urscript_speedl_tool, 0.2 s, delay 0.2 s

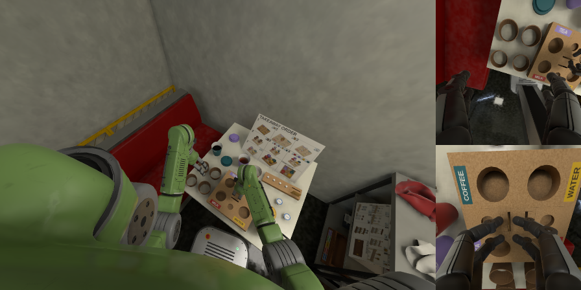R 129 847 265, 0 100 0, -58 0 -81, 15, tips 19 -15 146, 18 15 147, -18 14 146, -18 -15 146. L -136 672 338, 0 100 0, 95 0 -33, 126, tips 18 74 147, 18 -74 147, -18 -74 147, -18 74 147. Base. Camera 929, 0 82 58, 100 0 0

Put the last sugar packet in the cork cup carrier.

speedl(in_tool([0.215, -0.153, -0.013, 0.01, 0.00, -0.05]), a=5) # right
rq_move(200) # right
set_thumb([0.000, 0.000, 0.000]) # right
set_index([0.000, 0.000, 0.000]) # right
set_middle([0.000, 0.000, 0.000]) # right
set_ring([0.000, 0.000, 0.000]) # right
speedl(in_tool([0.000, 0.000, 0.000, 0.00, 0.00, 0.00]), a=5) # left
rq_move(0) # left
set_thumb([0.000, 0.000, 0.000]) # left
set_index([0.000, 0.000, 0.000]) # left
set_middle([0.000, 0.000, 0.000]) # left
set_ring([0.000, 0.000, 0.000]) # left
set_base([0.000, 0.000, 0.00])
